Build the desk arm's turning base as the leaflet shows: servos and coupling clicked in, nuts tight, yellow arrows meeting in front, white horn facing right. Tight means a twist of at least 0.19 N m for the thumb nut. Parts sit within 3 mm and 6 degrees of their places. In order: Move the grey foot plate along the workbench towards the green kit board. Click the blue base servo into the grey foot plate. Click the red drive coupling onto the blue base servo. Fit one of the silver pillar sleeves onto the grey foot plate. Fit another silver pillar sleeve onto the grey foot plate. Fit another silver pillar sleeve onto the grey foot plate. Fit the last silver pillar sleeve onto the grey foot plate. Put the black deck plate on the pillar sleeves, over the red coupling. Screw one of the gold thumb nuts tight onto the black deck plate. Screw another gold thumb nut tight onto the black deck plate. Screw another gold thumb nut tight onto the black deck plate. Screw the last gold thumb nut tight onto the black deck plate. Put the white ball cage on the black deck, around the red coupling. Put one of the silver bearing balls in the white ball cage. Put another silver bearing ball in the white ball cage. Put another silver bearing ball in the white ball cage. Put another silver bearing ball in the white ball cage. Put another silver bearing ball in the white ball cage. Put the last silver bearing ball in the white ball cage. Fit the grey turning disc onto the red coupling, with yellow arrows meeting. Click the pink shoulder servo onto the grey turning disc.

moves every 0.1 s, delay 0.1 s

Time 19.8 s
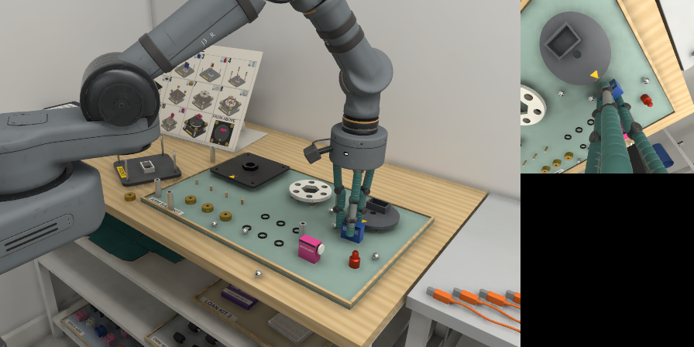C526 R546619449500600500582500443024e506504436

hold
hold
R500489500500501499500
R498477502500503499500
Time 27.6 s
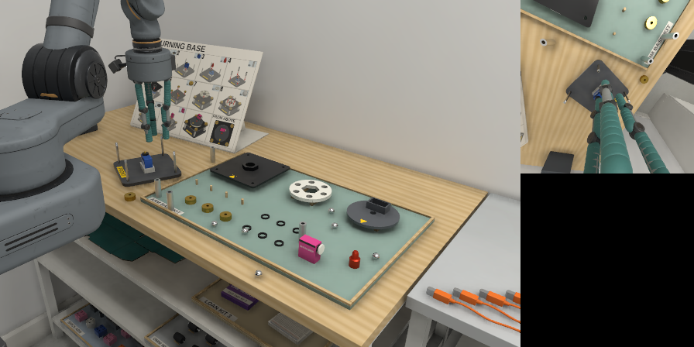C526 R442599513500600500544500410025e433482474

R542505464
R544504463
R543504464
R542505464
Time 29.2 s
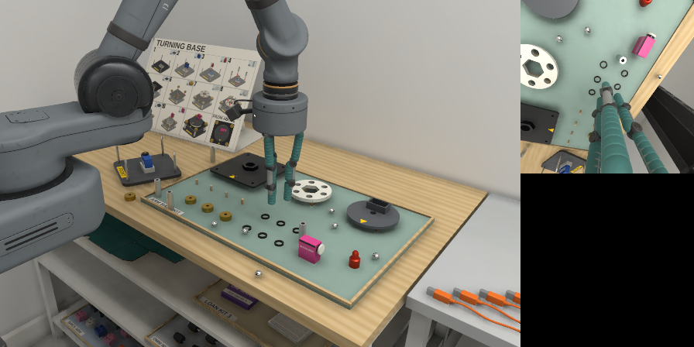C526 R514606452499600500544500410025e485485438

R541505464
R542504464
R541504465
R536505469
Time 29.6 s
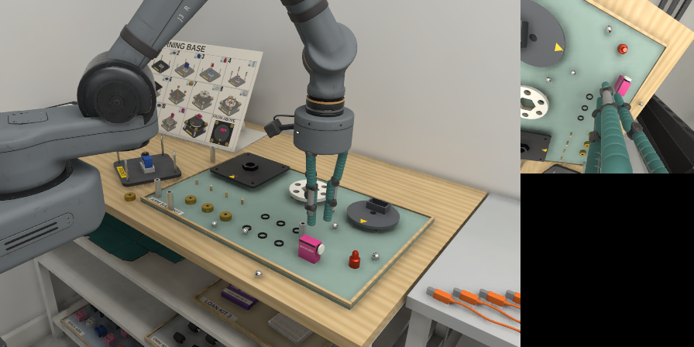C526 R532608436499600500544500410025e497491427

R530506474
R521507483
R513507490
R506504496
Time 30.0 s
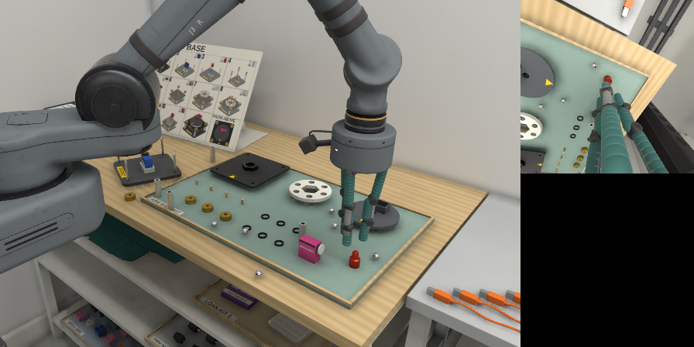C526 R544611426499600500544500410025e504496421

R502501499
hold
hold
R500509500
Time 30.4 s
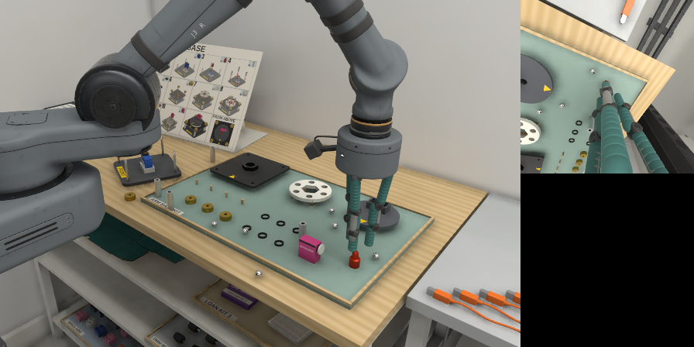C526 R545611426500600500544500410025e504496421

R500517500
R500519500
R500514501
R500507500
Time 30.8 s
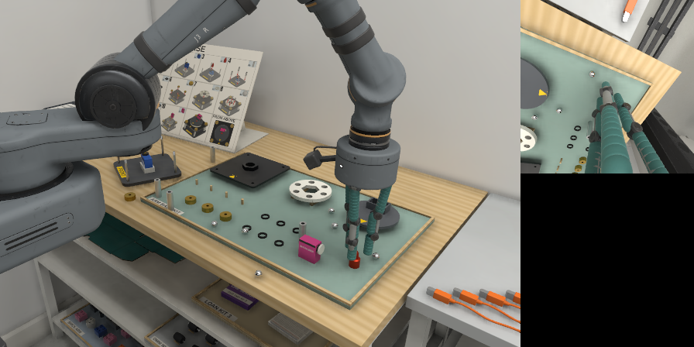C526 R545618426500600500544500410025e507500422

hold
R500500500
R500500500500500500475
hold
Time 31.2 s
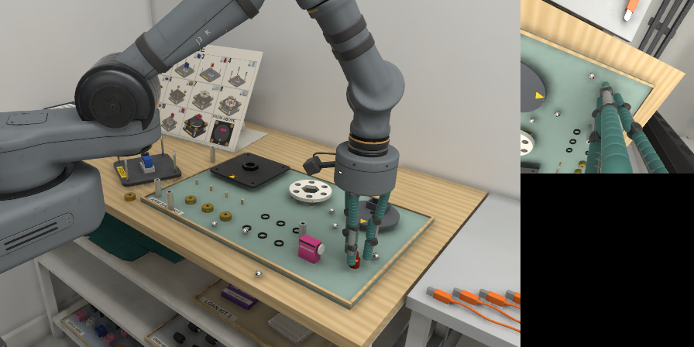C526 R545619426500600500544500410024e507500422

hold
hold
hold
hold
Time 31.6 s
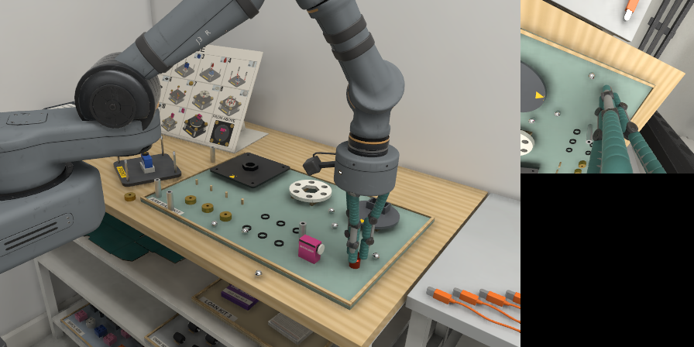C526 R545619426500600500544500410011e507500422

hold
hold
R500499500
R500490500
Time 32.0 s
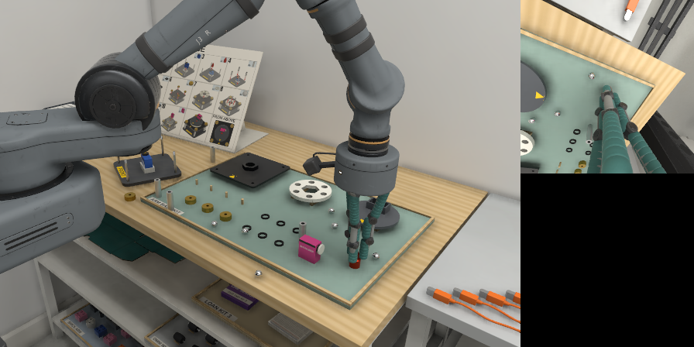C526 R545619426500600500544500410011e507500422

R499478501
R493467506
R484464513
R473473524
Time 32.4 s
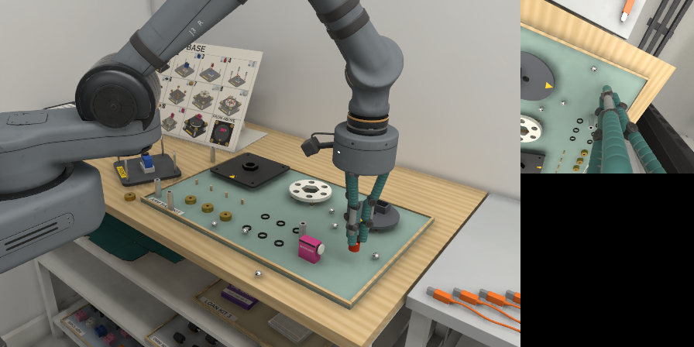C526 R542606428501600500544500410011e499492423

R464486532
R459495536
R458498536
R458498535
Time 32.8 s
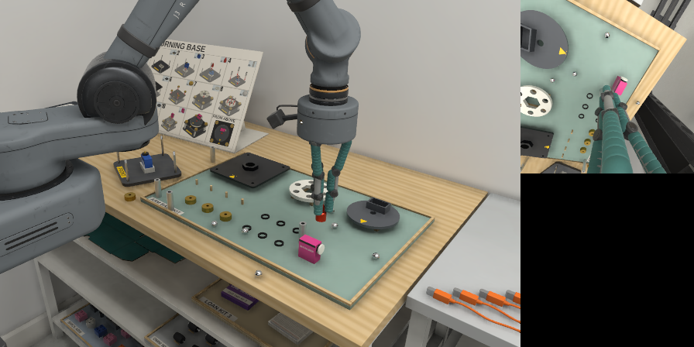C526 R525603443501600499544499410011e487485433

R459498535
R459499536
R458499536
R458499536
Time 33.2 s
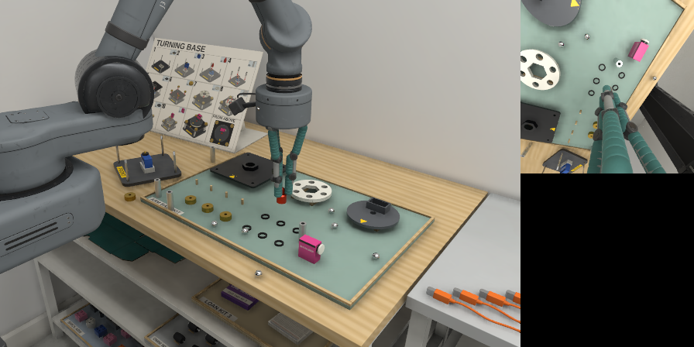C526 R507602458500600499544499410011e475482443

R458498536
R458499536
R458499536
R459499535
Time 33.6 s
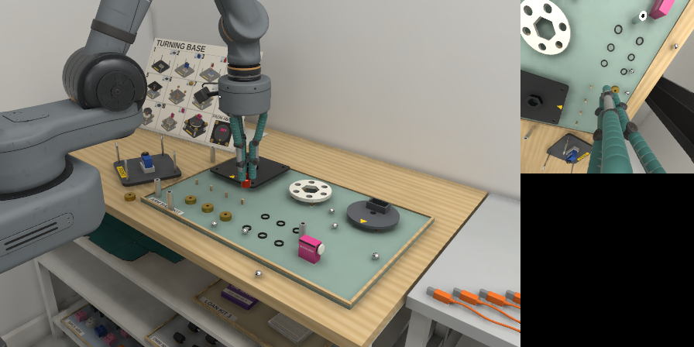C526 R489602473500600499544499410011e463480452

R459498535
R458498536
R458499536
R458499535
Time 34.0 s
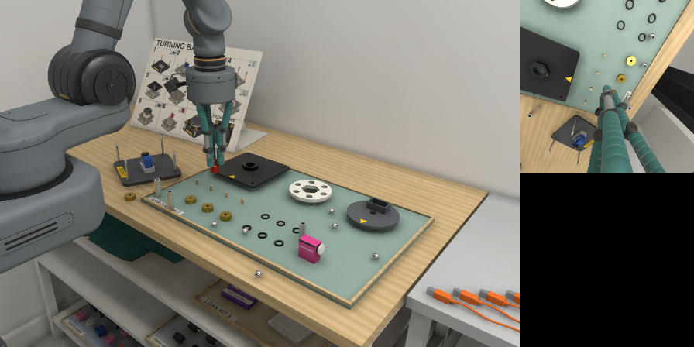C526 R471601488500600499544499410011e450480462

R458499535
R459499536
R458499536
R458499536
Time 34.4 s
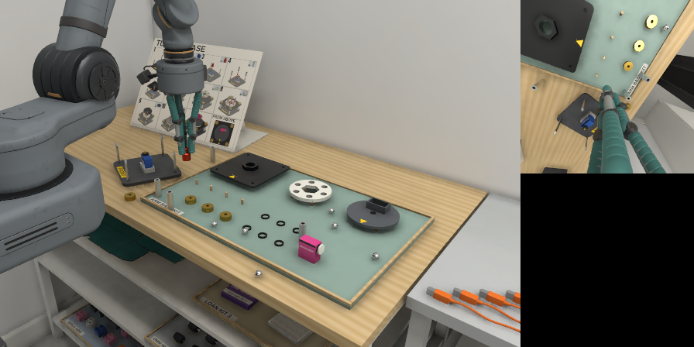C526 R454600504500600498544498410011e439481471

R458499535
R459500534
R460501534
R465504530
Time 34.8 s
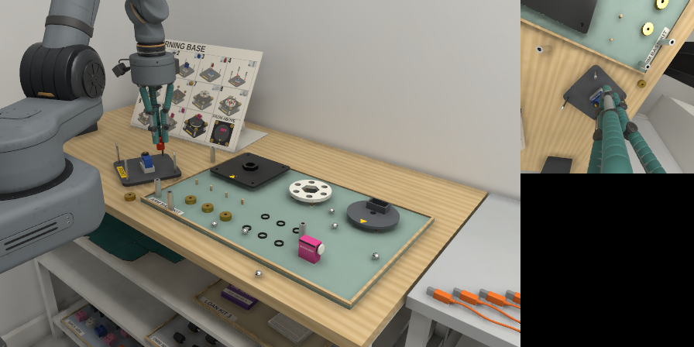C526 R436600519500600498544498410011e428485480

R472508524
R482511515
R491511508
R498507503
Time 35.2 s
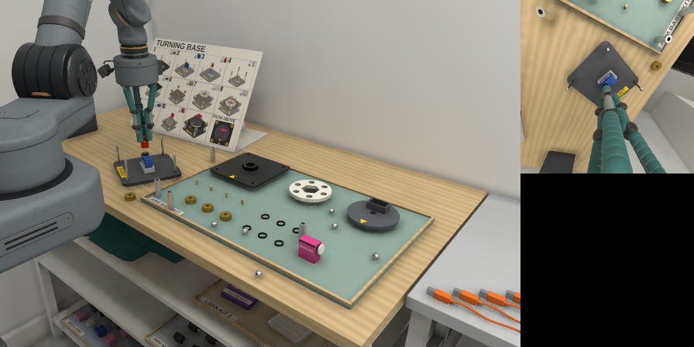C526 R427604526500600498544498410011e423489486

hold
R501501500
hold
hold
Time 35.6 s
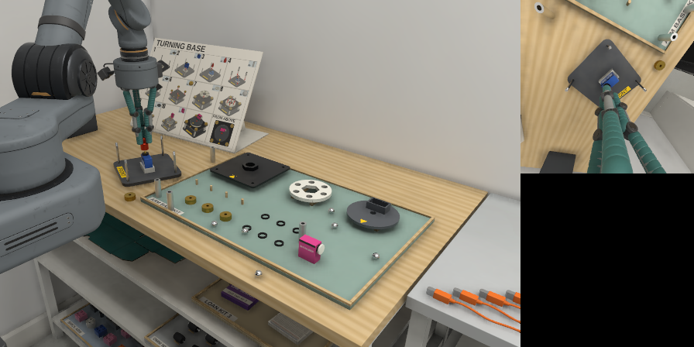C526 R427605526500600499544499410011e423489487

hold
R500501499500500499500
R500502499
R499503500
R500503500
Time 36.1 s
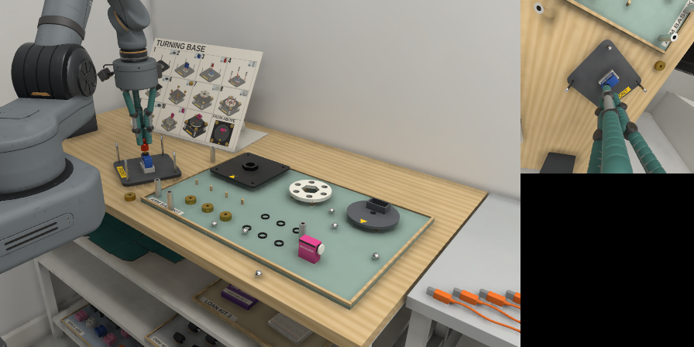C526 R427606526501600499544499410011e422490487

R500504500
R500504500
R500503500
hold
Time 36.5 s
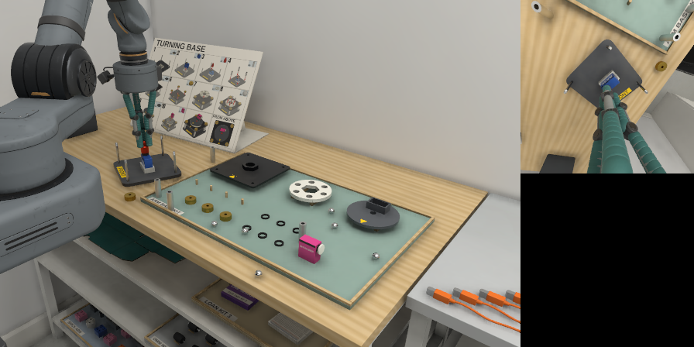C526 R427608526501600499544499410011e422490488

hold
R500503500
R500505500
R500508500499500500500
R500510500
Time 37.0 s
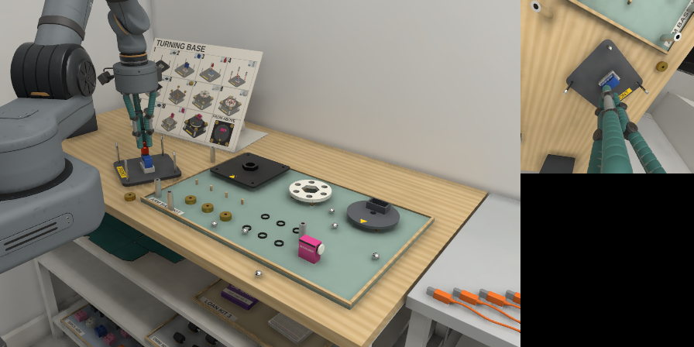C526 R427608526501600499544499410011e422491489

R500513500
R500514499
R500514500
R500513500
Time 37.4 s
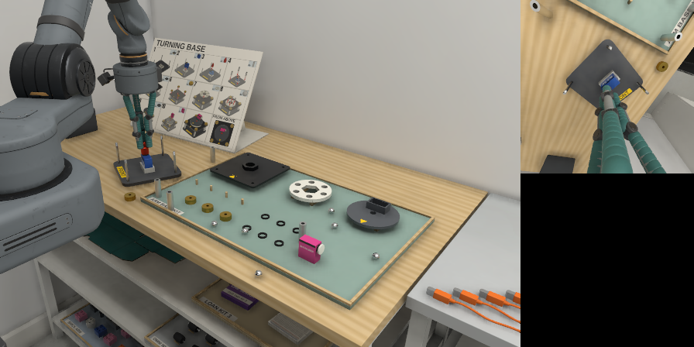C526 R427608526501600500544499410010e422491489

R500508500
R500502500
R500499500
R500497500
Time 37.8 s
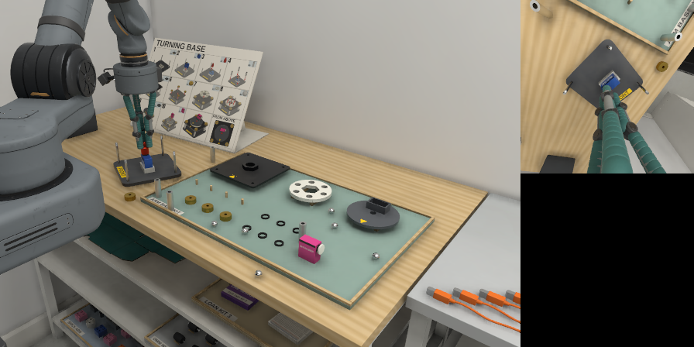C526 R427608526501600499544498410011e422491488

R500496500
hold
hold
R500498500
R500499500500500500511
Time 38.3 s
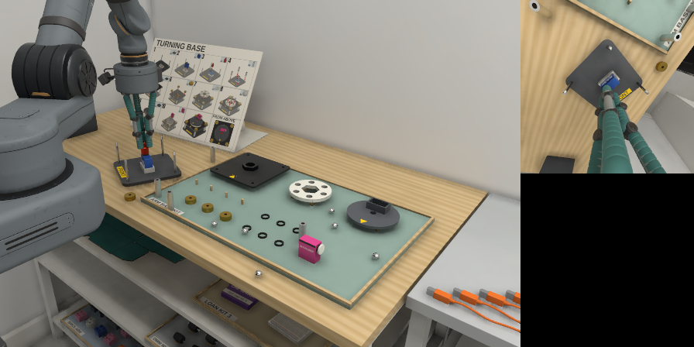C526 R427608526501600498544498410011e422491489

R500500500
hold
hold
R500499499
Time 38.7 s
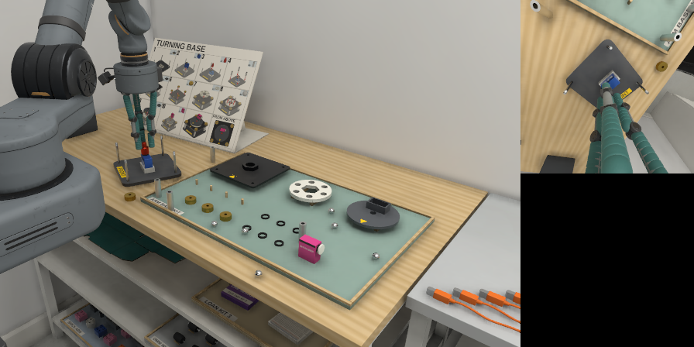C526 R427608526501600498544498410022e423491489

R500489499
R501478498
R506473487
R511475473500500500505
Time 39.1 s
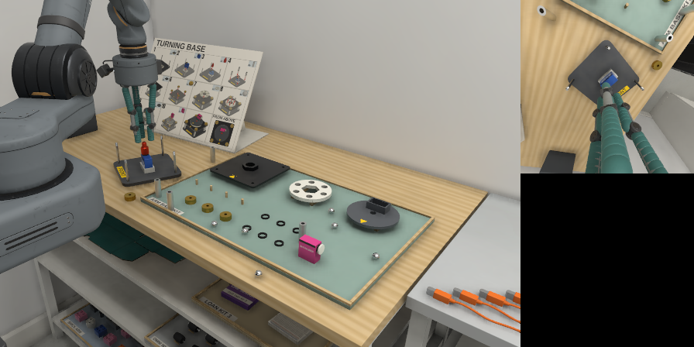C526 R428600524501600499544498410022e423486483

R517490460
R520506453500500500500
R521515450500500501500
R519515453
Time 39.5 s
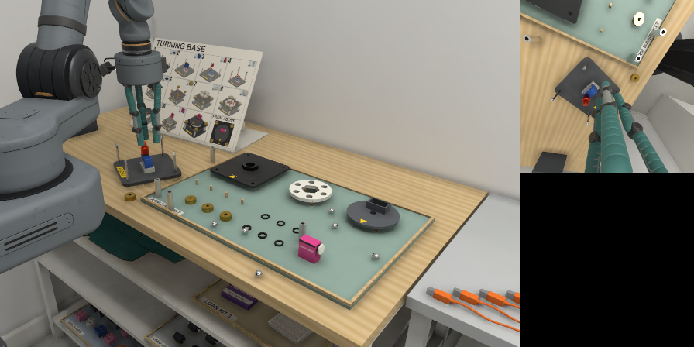C526 R436600505500600500544500410027e428480471

R514511465
R508507479
R505506487
R506506488e500501500
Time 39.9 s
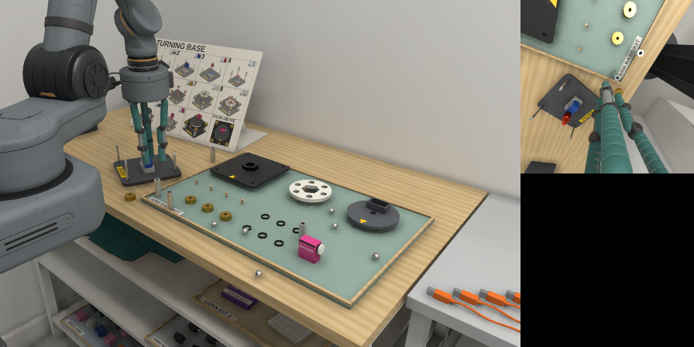C526 R440604494500600500544500410027e432479467

R506506487e494502500
R505507488e493503502
R504508489e496504503
R503506493e498503502
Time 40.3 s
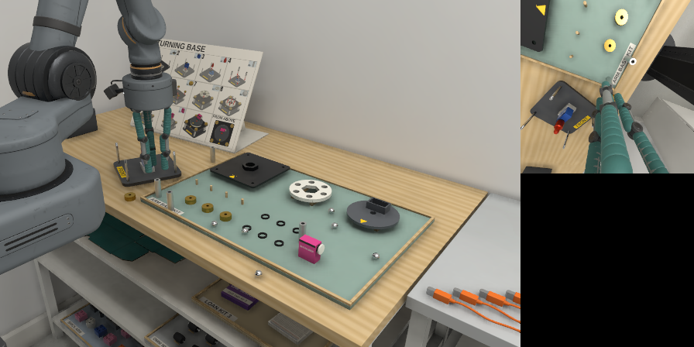C526 R442607489500600500544500410027e430480468

Re498501501
hold
hold
R500508499
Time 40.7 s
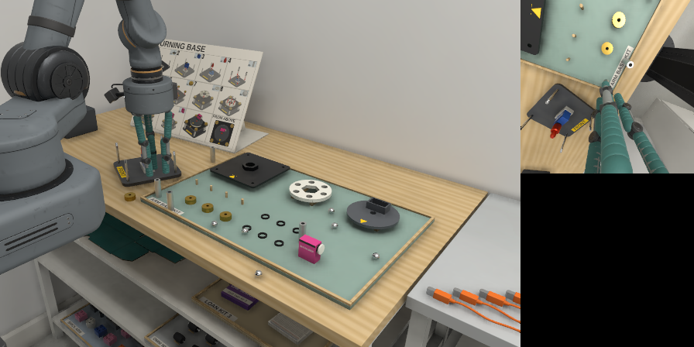C526 R443608488500600499544500410027e430481468

R500515499
R499519499e505513515
R499520499501500500500e505513513
R499516499e504512509
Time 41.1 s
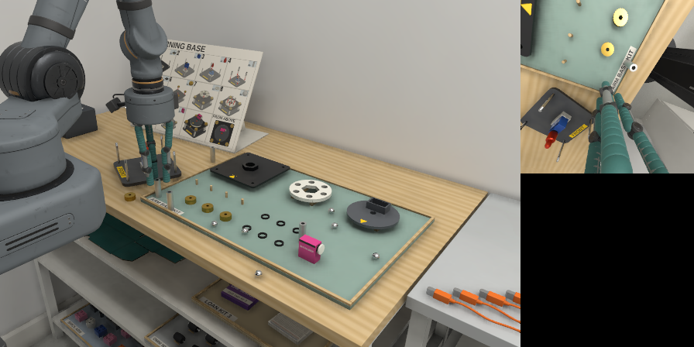C526 R442615488500600500544500410027e433486474

R501511500
R501505500
hold
hold
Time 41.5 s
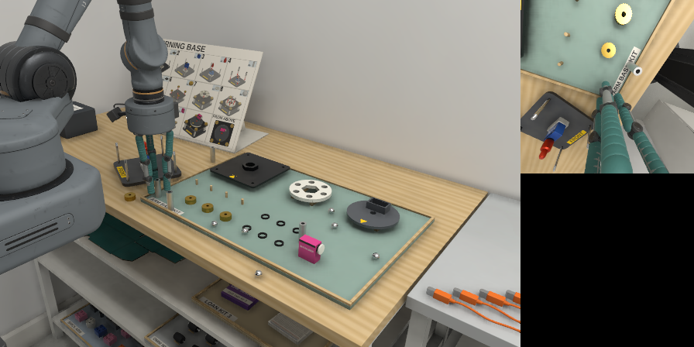C526 R443618488500600500544500410027e434488476

R500500500500500500473
hold
hold
hold
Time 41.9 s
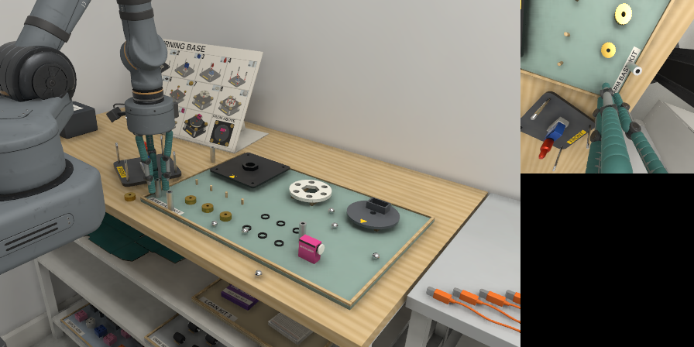C526 R443618488500600500544500410013e434488476

hold
hold
hold
hold
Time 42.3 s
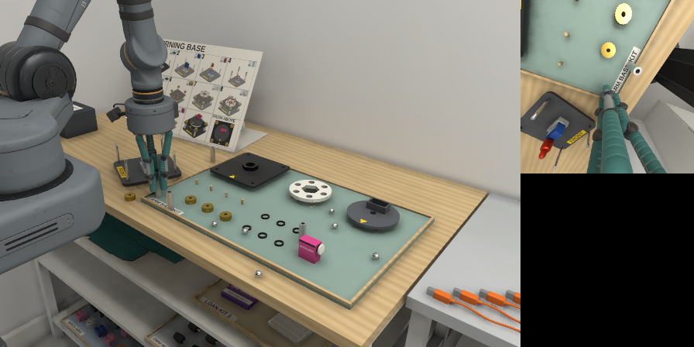C526 R443618488500600500544500410012e434488476

R500498500
R500489500
R500478502e482486481
R498468512e472486479
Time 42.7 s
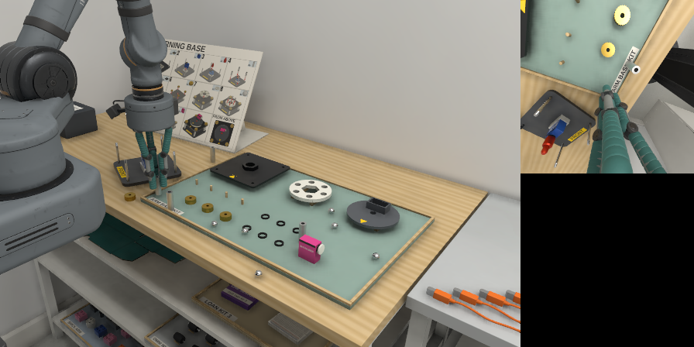C526 R443614488500600501544501410012e431485472

R496463524e472488484
R495470539499500499500
R494480549
R492486554
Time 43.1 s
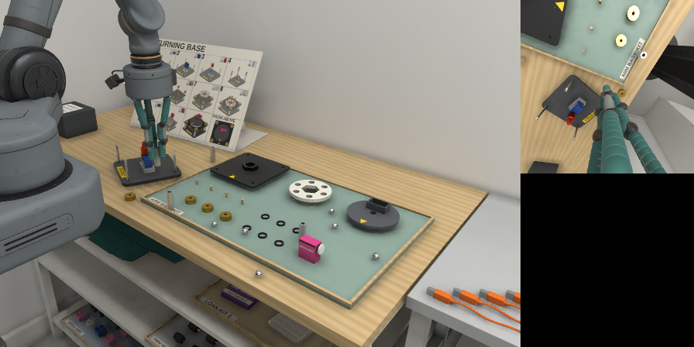C526 R441601503501600499544499410012e421483471

R491488556
R492489555
R493489555501500500500
R492490555
